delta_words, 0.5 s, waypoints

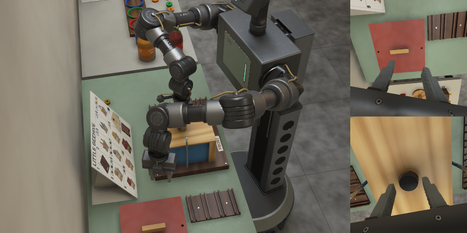R -14 1402 1277, 0 100 0, -18 0 98, 50. L -88 1294 913, 0 100 0, 99 0 -16, 50. Base. Camera 2382, -2 73 68, 100 3 0

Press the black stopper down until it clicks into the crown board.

R up 4 tipaway 0 close 40 L right 0
